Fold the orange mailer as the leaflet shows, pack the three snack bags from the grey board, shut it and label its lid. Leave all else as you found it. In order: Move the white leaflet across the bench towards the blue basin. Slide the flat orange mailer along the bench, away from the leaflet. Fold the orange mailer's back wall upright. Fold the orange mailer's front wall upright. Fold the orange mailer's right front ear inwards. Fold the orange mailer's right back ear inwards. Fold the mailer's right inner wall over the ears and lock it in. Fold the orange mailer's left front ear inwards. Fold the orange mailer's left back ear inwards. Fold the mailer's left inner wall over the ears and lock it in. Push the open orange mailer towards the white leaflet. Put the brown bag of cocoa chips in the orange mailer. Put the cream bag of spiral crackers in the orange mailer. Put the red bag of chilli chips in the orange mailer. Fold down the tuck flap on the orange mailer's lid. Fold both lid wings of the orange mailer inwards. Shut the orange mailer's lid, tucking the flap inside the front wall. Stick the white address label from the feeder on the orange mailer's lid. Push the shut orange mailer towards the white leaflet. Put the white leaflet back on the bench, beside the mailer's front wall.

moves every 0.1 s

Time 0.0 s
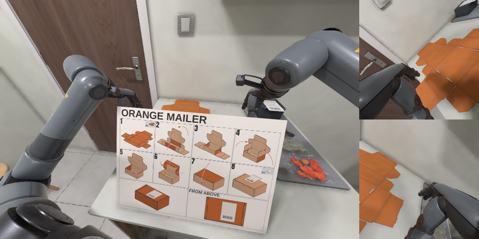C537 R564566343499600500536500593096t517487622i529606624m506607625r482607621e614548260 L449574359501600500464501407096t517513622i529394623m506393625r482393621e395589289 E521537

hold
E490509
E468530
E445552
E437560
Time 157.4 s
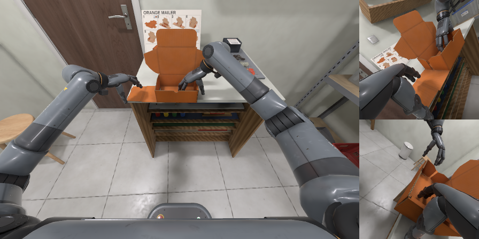C550 R519602383508600506401507511096t517493624i528598625m506614623r483600621e580574305 L442596373521595524450531419090t517507624i528400625m506400625r483400621e387587268 E500550

Rm500494501 L481501475505484500500
Rt500504501i500500501m500494501 L489501485503490500500
Rt500509502i500496501m500494501r500498500 L496503497
Rt500512502i500494501m500496501
R501518500t500512502i500492501m500496501
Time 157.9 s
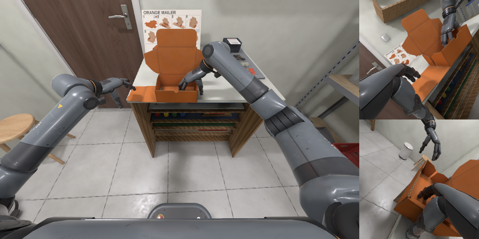C550 R518602382507600505401507510084t517502625i528597625m506608624r483598621e579574306 L437595367517594530461535415090t517507624i528400625m506400625r483400621e384589256 E500550

R501518500t500509501
Rt500505501r500499500
Rt500502500i500493501 L500502502
Ri500494501
Rt500501500
L500502503
Rt499500500
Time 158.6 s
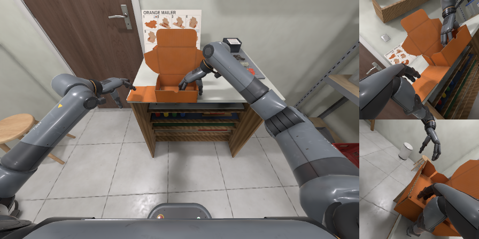C550 R518602383507600505401506511081t517504626i528597625m506607624r483597621e580574306 L438595367517594530461535415090t517507624i528400625m506400625r483400621e384589256 E500550

Rt500499500i500495501
R501516500 L501503511497498502500
R501512500 L504503527492494505500
R501509501 L506502540489491508500
R501506501 L506501543488490509500
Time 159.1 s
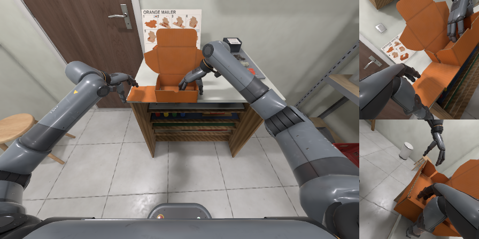C550 R518602382508600505401508510084t517502625i528597625m506608624r483597621e579573305 L439596378507598519466520408090t517507624i528400625m506400625r483400621e387586269 E500550

R501502501t500502500 L506501540488490509500
R501499501t500503500i500494501 L507502538488490508500
R500498501 L508504534488491508500
Ri500497500r500499500 L510507528487493509500
Rt499499499 L510509520489494508500
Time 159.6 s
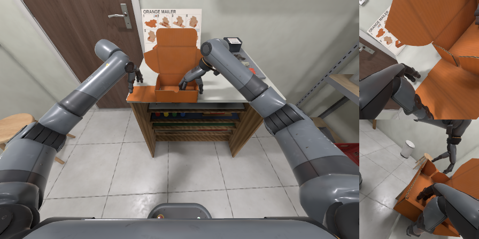C550 R519601382512599504401512510077t517505625i528592626m506605625r483597621e579572305 L444599394491599494480493402090t517507624i528400625m506400625r483400621e403577294 E500550

Rt499496499i500501499r500499500 L508510513492496505500
Rr500498500 L504510506495498503500
Rt500490499i501508499m500494500r500504500 L501508500
Rm500493500 L501505496
L500504493
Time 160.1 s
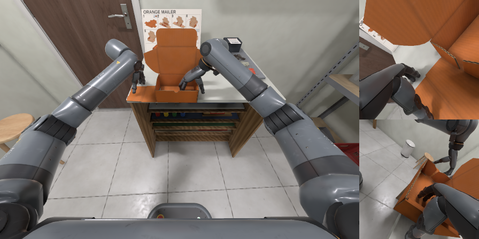C550 R519601382513599504401512510089t517494624i528599625m506600625r483600621e578572306 L445602395487599489483487402091t517507624i529398624m506400625r483400621e410575299 E500550

Rm500499500 L500504493
Rm500501500 L500503493i500503501
L500503493
L500503493i499505501
L499503494i499506501
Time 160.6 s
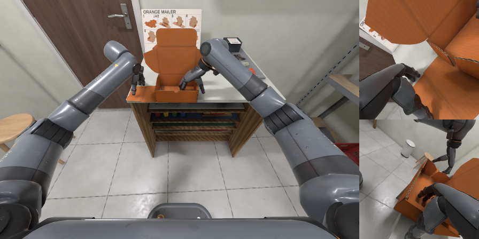C550 R519601382513599504401512510090t517493624i528600625m506600625r483600621e578572306 L445602392488599489483487402091t517507624i529398624m506400625r483400621e407577297 E500550

hold
Li499505501
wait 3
R500500500 Li499505502
R500499499
R500498497
hold
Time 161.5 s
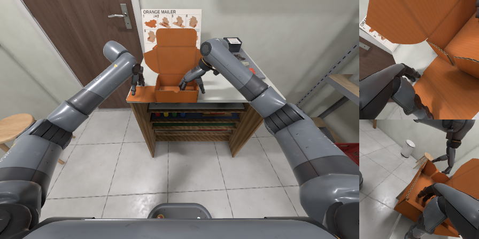C550 R519601381513599504401512510090t517494624i528600625m506600625r483600621e579572306 L445602392488599489483487402090t517507624i528400625m506400625r483400621e407577296 E500550

hold
hold
L500504497i499505500
L500504496
L500504495
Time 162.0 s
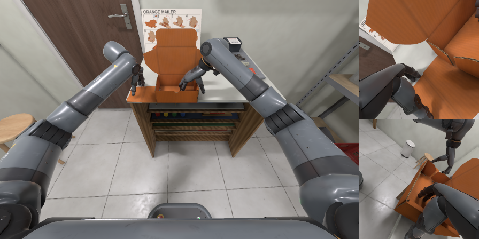C550 R519601381513599504401512510090t517494624i528600625m506600625r483600621e579572306 L445602391488599489483487402090t517507624i528401625m506400625r483400621e406577296 E500550

L499504495
L499504496
hold
hold
R500503500 L497492492501500499500t500502499i500501501m500497500r500497500
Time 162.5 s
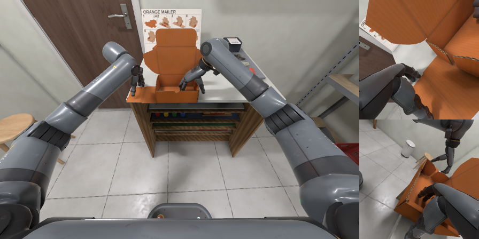C550 R519601381513599504401512510090t517494624i528600625m506600625r483600621e579572305 L445602390488599490483488402090t517507624i528401625m506400625r483400621e405577295 E500550

R500507500500499500500 L493482483505500497500t500507498i500496500m500492500r499492500
R499508499 L490483472510500494500t500513494i501486495m500487496r499487496
R499510499 L490492462513500492500t500516493i502485493m500486494r499486493
R499513500499499499500m500501500 L491497458515501492500i501487493m500489494r499491495
R500516500 L492498460514501492500i501492495r499494497e470513444
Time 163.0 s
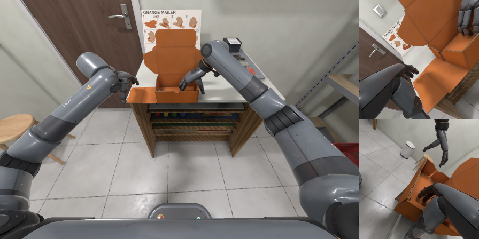C550 R519602382510599505401510509089t517493624i528599625m506599624r483600621e579573306 L440595373499599513483512402096t517524617i530385618m506382619r481383615e391584277 E500550

R500516499499499498500i500501500m500502500 L495500476508501495500m500498498
L498501493502500498500
Ri500502500m500503501 L500502502
hold
hold
Ri500503500
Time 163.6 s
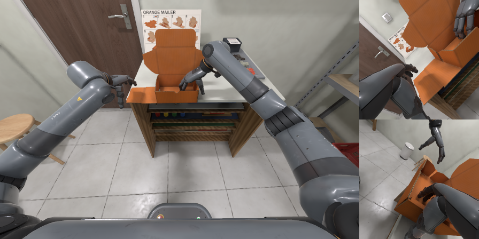C550 R518602382508600506401508509089t517493624i528598625m506599625r483600621e579573305 L439594369502598517484518403096t517525616i530382616m506381617r481381614e386585268 E500550

Rm500503500 L499501502
L498501501
Ri500503499m500503501
hold
Ri500503498
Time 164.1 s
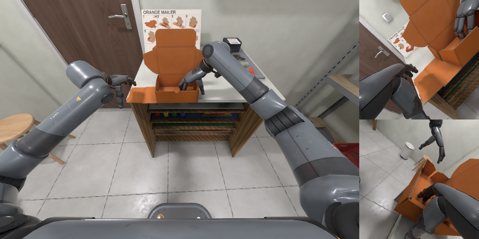C550 R518602382508599506401508509089t517493624i528599626m506599624r483600621e580574305 L439594368503598517484517403096t517525616i530382616m506381617r481381614e386585267 E500550

Ri500504497m500504501
L499508494502500499500t500505497i501494496m500494496r499494495
Rm500505501 L497519479507499499500t500511491i501489491m500489491r499491492
Rt500500499i500502498 L494528467510498499500t500512490i501489491m500489491
Ri500499500m500505502 L494530463511497498500r499493494
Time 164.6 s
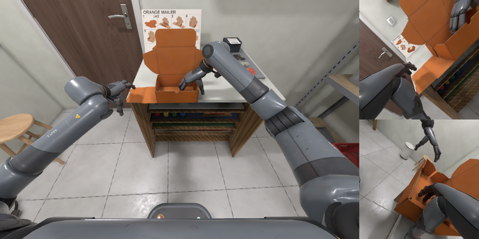C550 R518602382508599506401508509091t517494624i529603623m506599624r483600621e580574305 L438601360503596526485526405096t518521617i532373609m506372610r480374607e384590254 E500550

Ri500498502m500506502 L496530464511497498500
Rt500499500i500498502 L497531466511497498500
Rm500508502 L499533474510497498500t500503496
Rt500500501i500498501 L501526488506497499500
R500515500m500508501
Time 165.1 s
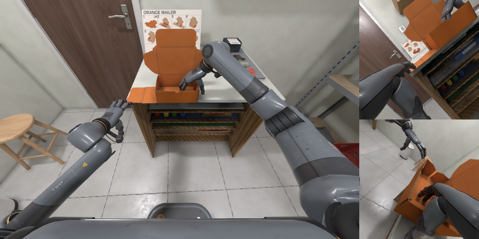C550 R518602382509599507401508509091t517492623i529601625m506598625r483600621e580574306 L436615346504590544492544411096t517537607i532370606m506369607r480369604e391602226 E500550

hold
Rm500509501 L499503502
Rt500501500
hold
Rt500501500m500509500 L500501502
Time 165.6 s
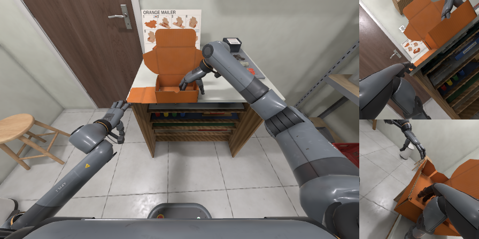C550 R518602382508599507401508509090t517493624i528600625m506599625r483600621e580574305 L436616346504590544493544411096t517537607i532370606m506369607r480369604e391602225 E500550

hold
R500502502500500500500m500510500 L499502502
hold
R499502502t500499500m500505500
Rm500497500
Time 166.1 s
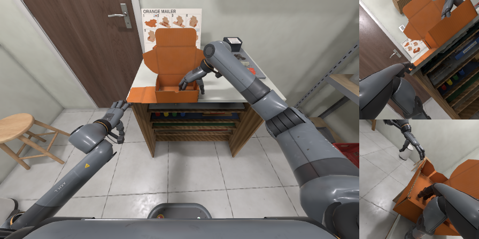C550 R518602382507600507401506509094t517494624i528600625m506607625r483600621e580574304 L436616345504590544493544410096t517537607i532370606m506369607r480369604e391602225 E500550

Rm500496500 L501500500
R501503500499500498500m500494500 L501502500
R502509499498500496500t500501500m500494500 L504510499502499500500
R502515497497500493500m500493500 L506518498504498500500
R502516497t500501500m500492500 L508523504505497500500
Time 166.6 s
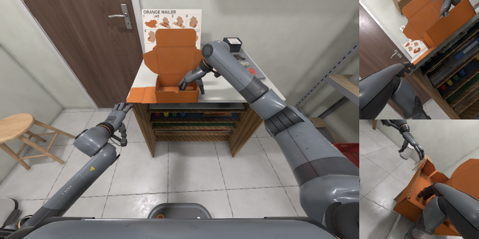C550 R518602382509599506401508509094t517493624i528600625m506606624r483600621e579573305 L437619345503589545494546411096t517537607i532370606m506369607r480369604e395605223 E500550

R502517497497499495500i500499500m500492501 L508525513505497500500
R502517498m500493501 L505519519503498500500
Ri500498500 L502508521502499500500
R501516498 L499498519
Ri500498500 L499490515
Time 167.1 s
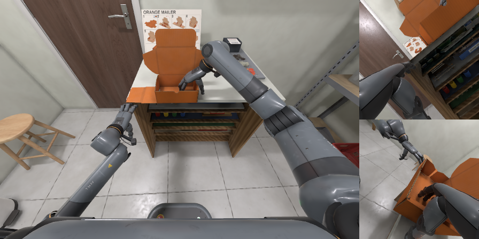C550 R518602382509599505401508510091t517494624i529601624m506601624r483600621e579573306 L439626354501586551497551414096t517537607i532370606m506369608r479369604e404613227 E500550

Rm500495501 L498480509500501500500
Ri500498501m500495502 L497471505500503500500
L495468505499508500500
Ri500497501m500495502 L495469505497513500500
Rt500499500 L496472506496516500500e456451516
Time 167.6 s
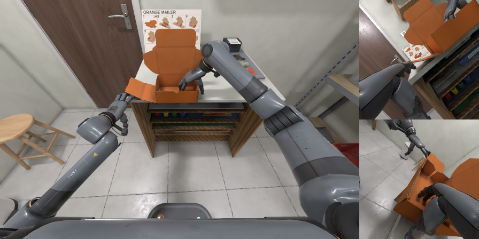C550 R518602382509599505401508509090t517494624i528600625m506600624r483600621e579573306 L438612357507587550487550414096t517537607i532371607m506369608r479369604e391603235 E500550

L497475507496518501500
Rm500496502 L497477508495518501500
L497479507495517501500
Rt500502501 L497486505497510500500
Li500499499
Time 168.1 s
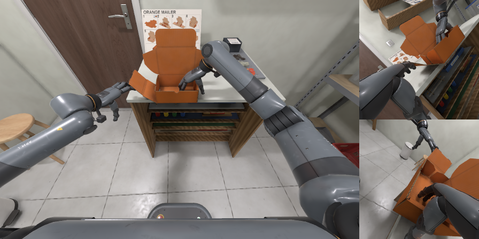C550 R518602382509599506401508509092t517492623i528600625m506600624r483600621e579573306 L437600359518590540461544419096t517537607i532371607m506369608r479369604e375573243 E500550

hold
Rm500496502
Rt501504501 Li500499499
L500501502500501500500
L501498504499504500500t500495504i499505505m500506505r501506505
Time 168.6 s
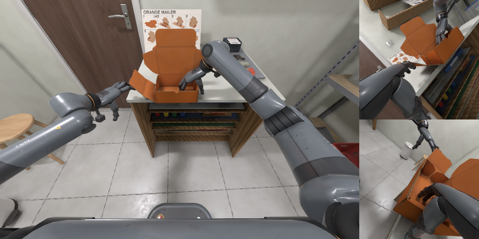C550 R518602382509599506401508509089t517494624i528600625m506600624r483600621e579573306 L437600359519590540461544419096t517537607i532370606m506369608r479369604e375573243 E500550

L502491507498508501500t500492508i499511509m500511509r501511509
L503486509497511502500t500489509i499512510m500512510r501512510
L502483510496513503500t500488507i499513509m500512509r501512509
L502483511496513503500t500488506i499512508m500512508r501512508
Ri500499501m500497502 L503483511496512502500t500492504i499513507m500513506r501513506
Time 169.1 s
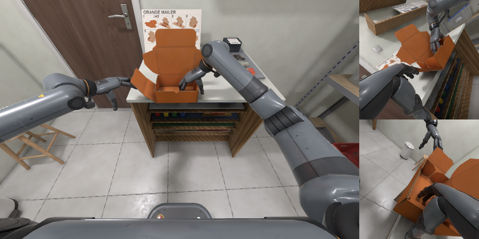C550 R518602382509599506401508509089t517495624i528599625m506600624r483600621e579573306 L439592363523593530442537428096t517520619i530389621m506388622r482388619e373554251 E500550

Rt500499500 L505485511497513501500i499513505m500513504r501513503
Ri500499500 L507486511497514501500t500498500i499513502m500512501r501512501
L509488512498514501500t500498500i499510500m500511500r501511500
L510489513499514500500t500497501i499510499m500512500r501513500
Ri500499500 L510491514499515500500t500493503i499511499m500512500r501513500
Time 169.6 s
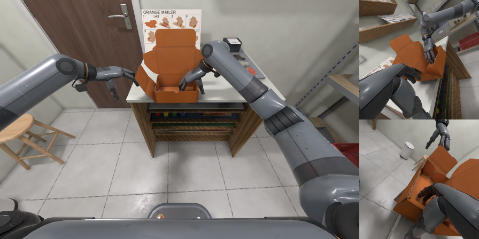C550 R518602382509599506401508509091t517492623i528600625m506600625r483600621e579573306 L444584368528594521424535445089t517515620i527410625m506408625r483409621e377561264 E500550

Rt501502500m500497502 L511492514499515500500t500491503i499505500m500512500r501512500
L512492514499514500500t500490502i499506500m500505500r501505500
L512493514500513500500t500492501m500505500r500503500
L513494514500513499500t499490500
L513496513500513499500t499487500
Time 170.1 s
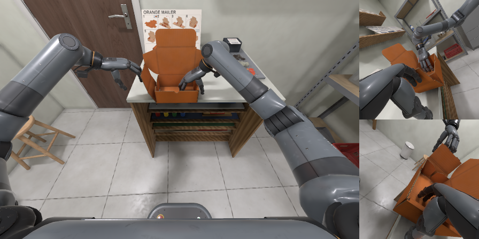C550 R518602382509599506401508509089t517494623i528599625m506600625r483600621e579573306 L451580374533593513413536467064t517499623i527418624m506419624r484418621e386566280 E500550

Rm500498502 L514496512500513498500t500487500
Rt499500500 L514497512500512498500t500492501i500504500m500502500
Ri500500501 L515498512500511498500t501485500i499510500m500504500
R503517498 L515498512500511498500t501483499i499511499m500505499
L516499511500510498500t500501500i500496500m500496500
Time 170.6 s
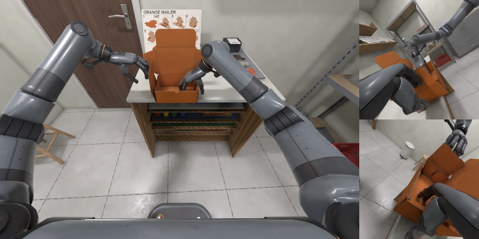C550 R518602382509599506401509509089t517494623i528599626m506600625r483600621e579573306 L459577379539592505409539487036t518478623i526428624m506424624r484418621e397567293 E500550

Rt500499500i500501499m500498502 L518500510500508498500
Ri500501499 L519501508500506498500m500493501e515496513
Ri500502498m500499502 L521502507500504498500m500495501
Ri500503497 L522503506500503498500
Ri501504497 L522505506500502500500m500497500
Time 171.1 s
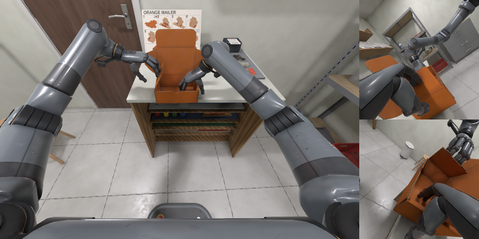C550 R518602382509599506401509509091t516493623i528600625m506600625r483600621e579574306 L469578381543590502410543496053t517488624i527420624m506418625r484418621e406566300 E500550

Ri500504496 L521510505500501504500
Rt501501501i500502499 L520514504500500508500m500498500
Ri500500501 L517516503500500511500i500498500
Ri500498502 L514519502499500515500m500499500
Rm500499502 L510521502499500517500
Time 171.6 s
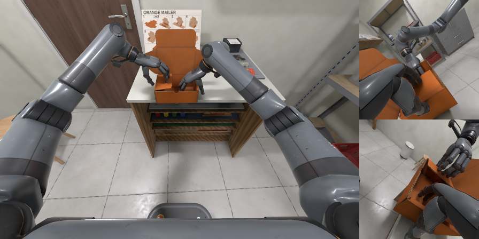C550 R518602382509599506401508509091t517493624i529601624m506601624r483600621e579574306 L478585382524597501403524497054t517488624i527418624m506417624r484418621e411565304 E500550

L504523502499499517500m500500501
L500519502499499512500
L499511502
Rm500498502 Lm500501500
Ri500499501 L500503502500500501500
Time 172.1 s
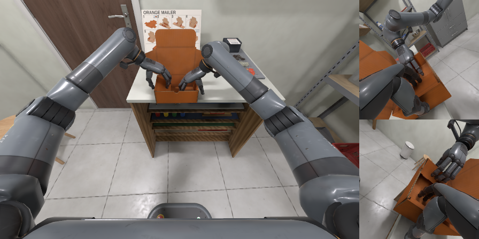C550 R518602382509599506401509509091t517493624i529601624m506601624r483600621e579574306 L478591382511599501401511496054t517488624i527418624m506417625r484418621e413564305 E500550

Rt500501500 Lm500502500
hold
Ri500499500 L499503502t500495500i499506501m500501500r501506500
L499505502499500501500t500489500i499511501r501511500
L499507502499500502500t500498500i500501500r500505500
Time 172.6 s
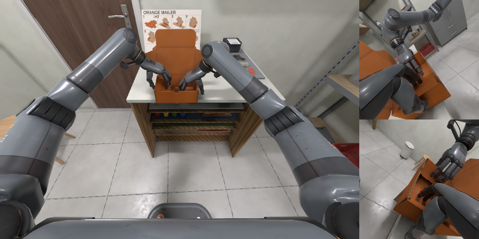C550 R518602382509599506401508509090t517494624i528600625m506601624r483600621e579574306 L478592382510600501401510496045t517482624i526423626m506418625r485425621e413564305 E500550

Rm500498502 L499507503t500498499i500501499m500502499
Rt500499500 L498507503500500502500t500494499i500505499m500507499r500501500
L498507502500500502500r500501500
L498507502499500502500e499497500
Ri500498500 L497506502499500502500t501496499i500504499m500503500
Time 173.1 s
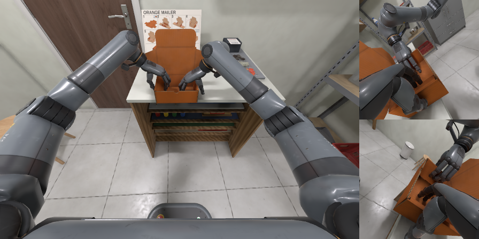C550 R518602382509599506401508509091t517493624i528600625m506601624r483600621e579573306 L477594382506600500400506496038t517478623i526425625m506423624r485425621e413563305 E500550

Rt500501500 L497506502500500502500t501496499i500504499m500503500
Rm500497502 L497506502500500502500i500504500
L497505502t500498500i500504500m500503500
L498503502499500501500t500498500
L499503502t500498500i500504499m500503500
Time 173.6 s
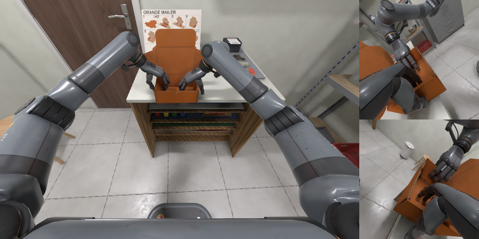C550 R518602382509599506401508509090t517493624i528600625m506600624r483600621e579573306 L476595382504600500400504496032t517475623i526427625m506426624r485425621e413563305 E500550

Lt500498500
Li500504500
Rt499500500 Lt500498500m500502500
Rm500498502 Lt500498500i500504500
Lt500497500m500503500
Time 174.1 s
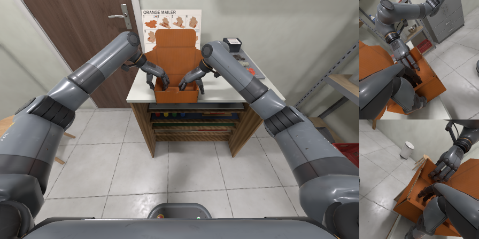C550 R518602382509599506401508509091t516493623i528600625m506600624r483600621e579573306 L476595382504600500400504496029t517474623i526429625m506427625r485425621e413563305 E500550

L499503503500500501500t500496499i500505499
L498503503500500502500t500495499i500505499m500504499r500501500
L497504502500500502500t500494499i500506499
Rt500501500 L497504502500500502500t500494499i500506499m500504499
L497504502t500494499i500506499m500504499r500501500
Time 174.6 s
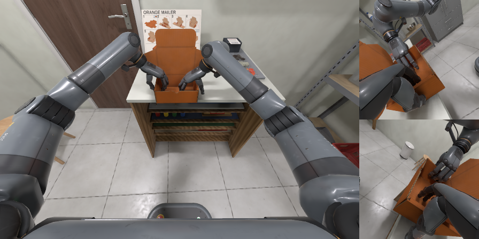C550 R518602382509599506401508509090t516494623i528600625m506600624r483600621e579573306 L475596382501600501400501496021t517469622i525432624m506431624r485426621e413563305 E500550

Rt501501501 L498503502t500494498i500507498m500504499
L497503502t501493498i499507498m500504499r500501500
Rt501500500 L496503502t501493498i499508498m500505499r500502500
Ri500498501 L496504502499500501500t501492498i499509498
L496504502t501492498m500505499r500502500
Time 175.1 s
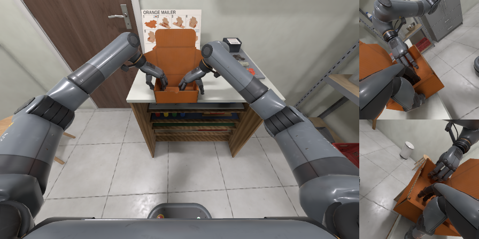C550 R518602382509599506401508509090t517494624i528600625m506601624r483600621e579573306 L474596382500600500400500496018t517467622i525433624m506431624r485428621e413563305 E500550

Lt501491498i499510498m500506499r500502500
Lt501490497i499511497m500506498r500502500
Lt501489497r500502500
Lt501489496i499512497m500507498r500502500
L497504503500500500500t501488496r500502500
L498503503500500498500t501487496i499513497r500503499
L498502502500500496500t502486495i499514496m500508498
Rm500497502 L499501502500500496500t502483494i499515495m500509497
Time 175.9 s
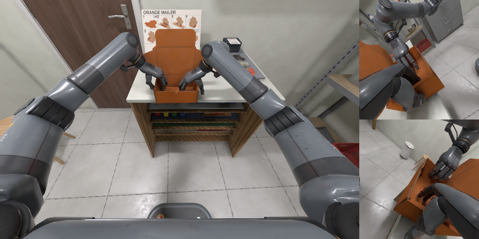C550 R518602382509599506401508509090t517494624i528600625m506600624r483600621e579573306 L474596382504600501400504496017t517466622i525433625m506432624r486432620e412564305 E500550

L499500503500500496500t502482493i499516495m500510497r500502500
L499499503500500495500t502481493i499516495
Rt499500500i500499500 L499499502500499495500t502480492i499516495
L499499502500499495500t503478492i499517495m500509497r500503500
Rm500498502 L500499502500500495500t503477491m500510496
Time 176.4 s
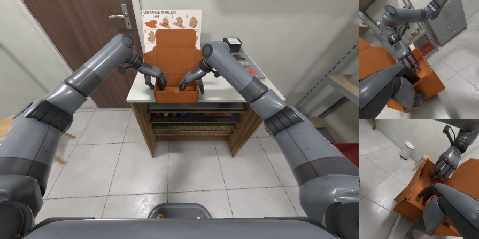C550 R518602382509599506401508509090t517493623i528599625m506600625r483600621e579573305 L474596382512599501401512496014t517466622i525436624m506434624r486433621e411565304 E500550

R503517498 L500499503500501496500t503476490i499517494r500503499
L501499502500500496500t503475490i499517494m500509497r500503499
L502499502500500496500t503475489i499517494m500509497r500503499
Rm500499502 L502498502500500496500i499514495m500507498
R503517498 Lt503478491
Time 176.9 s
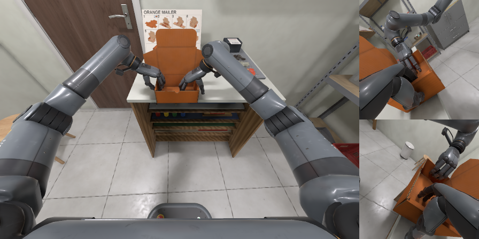C550 R519602382509599506401508509090t517493623i528599625m506599625r483600621e580573305 L474596382518598501402518496004t517462621i525442623m506440623r486437620e410567303 E500550

Ri500500499 Lt503481492i499510496m500504499
Ri500501500 L504499502t502483494i499509497
Lt502486495i500507498m500503499r500500501
L504499502500501501500t501489496i500505498m500502499
Rt501500500m500500502 L504500502500501505500t501490497i500504499m500501500
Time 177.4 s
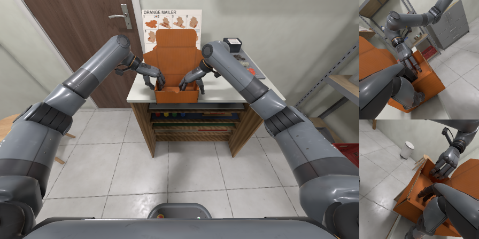C550 R519602382509599506401509509090t516493623i528600625m506600625r483600621e580574305 L474596382517599501402517496005t517463622i525442624m506441623r486437620e411567303 E500550

L504500503499500508500t501492498i500503499
L504501502499500509500r500501500
Ri500499500 L504502502499500510500t501492497i500502499m500500499
R502517498 L503502502500500509500i500503499m500502499
L503502502500500508500t500491498
